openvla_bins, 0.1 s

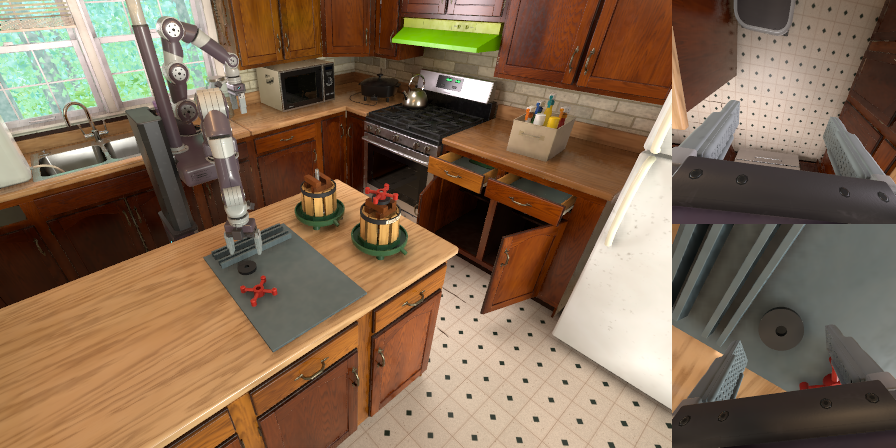R -320 91 1249, 3 81 58, 100 1 -6, 88. L -484 -578 1761, 4 83 56, -60 -43 67, 94. Base. Camera 1777, -3 -82 -57

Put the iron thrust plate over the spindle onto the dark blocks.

127 137 132 127 131 129 239 128 128 128 128 128 128 255 128 128 128
